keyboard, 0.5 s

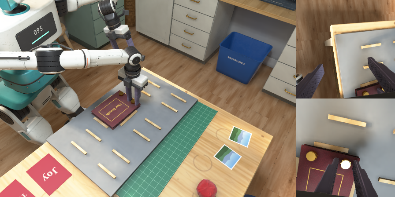R -44 825 758, 0 100 0, 82 0 -57, 34. L -83 739 983, 32 94 -12, 75 -33 -58, 104. Base. Camera 880, 2 73 68, 100 -3 0

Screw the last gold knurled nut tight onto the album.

R> r2 q63
